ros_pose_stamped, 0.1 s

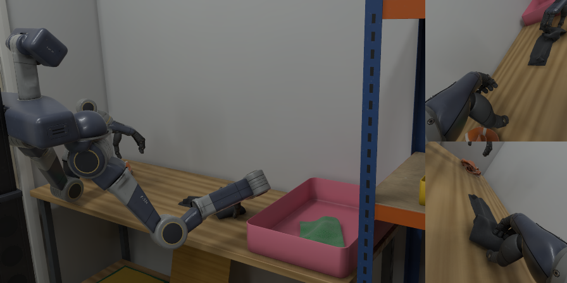R 561 -253 825, 15 33 -93, 39 85 36, 38, tips 15 19 124, 21 72 125, 4 73 125, -12 73 122, -28 90 109. L 466 187 963, 12 -6 -99, -90 41 -14, 70, tips 15 -4 124, 21 -89 125, 4 -89 125, -13 -90 122, -28 -91 108. Base. Camera -558 -1392 1522, 65 71 -28, 73 -69 -5
right_pose: {position: {x: 0.5614, y: -0.2527, z: 0.8248}, orientation: {x: 0.209, y: 0.960, z: 0.180, w: 0.040}}
right_gripper: {position: 0.0384}
right_thumb: {thumb_x: 0.0154, thumb_y: 0.0192, thumb_z: 0.1241}
right_index: {index_x: 0.0208, index_y: 0.0725, index_z: 0.1254}
right_middle: {middle_x: 0.0044, middle_y: 0.0728, middle_z: 0.1254}
right_ring: {ring_x: -0.0123, ring_y: 0.0731, ring_z: 0.1216}
right_little: {little_x: -0.0277, little_y: 0.0902, little_z: 0.1089}
left_pose: {position: {x: 0.4662, y: 0.1865, z: 0.9632}, orientation: {x: -0.538, y: 0.840, z: -0.058, w: 0.037}}
left_gripper: {position: 0.0699}
left_thumb: {thumb_x: 0.0149, thumb_y: -0.0045, thumb_z: 0.1242}
left_index: {index_x: 0.0210, index_y: -0.0893, index_z: 0.1250}
left_middle: {middle_x: 0.0042, middle_y: -0.0894, middle_z: 0.1250}
left_ring: {ring_x: -0.0125, ring_y: -0.0899, ring_z: 0.1216}
left_little: {little_x: -0.0277, little_y: -0.0912, little_z: 0.1082}
base: {forward: 0.0000, left: 0.0000, turn_left: 0.000}

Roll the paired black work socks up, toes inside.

right_pose: {position: {x: 0.5628, y: -0.2511, z: 0.8231}, orientation: {x: 0.209, y: 0.960, z: 0.184, w: 0.039}}
right_gripper: {position: 0.0316}
right_thumb: {thumb_x: 0.0154, thumb_y: 0.0222, thumb_z: 0.1241}
right_index: {index_x: 0.0208, index_y: 0.0675, index_z: 0.1254}
right_middle: {middle_x: 0.0044, middle_y: 0.0678, middle_z: 0.1255}
right_ring: {ring_x: -0.0123, ring_y: 0.0681, ring_z: 0.1216}
right_little: {little_x: -0.0276, little_y: 0.0903, little_z: 0.1090}
left_pose: {position: {x: 0.4663, y: 0.1862, z: 0.9632}, orientation: {x: -0.538, y: 0.840, z: -0.058, w: 0.037}}
left_thumb: {thumb_x: 0.0150, thumb_y: -0.0041, thumb_z: 0.1242}
left_index: {index_x: 0.0210, index_y: -0.0897, index_z: 0.1248}
left_middle: {middle_x: 0.0041, middle_y: -0.0901, middle_z: 0.1251}
left_little: {little_x: -0.0276, little_y: -0.0913, little_z: 0.1081}
